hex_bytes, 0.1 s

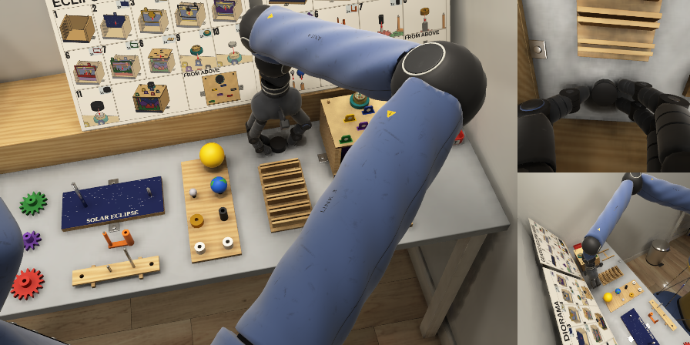R -22 1075 866, 0 100 0, -99 0 -17, 40, tips 0 -33 176, 15 30 177, -15 29 177. Base. Camera 1096, -5 81 58, 100 6 0

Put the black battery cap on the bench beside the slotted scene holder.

8017FC79B800800800B5F8007F780D8008008008007FE80C800800800
